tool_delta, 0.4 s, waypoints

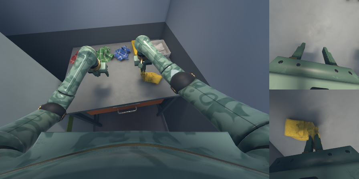R 62 498 447, 9 100 0, -100 9 -3, 8. L -222 489 398, -1 97 25, 100 0 4, 60. Base. Head 0 60. Camera 1384, 0 87 50, 100 0 0

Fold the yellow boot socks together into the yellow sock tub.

R501466496489501513499 L500501500500500500500 B500500500 E499500
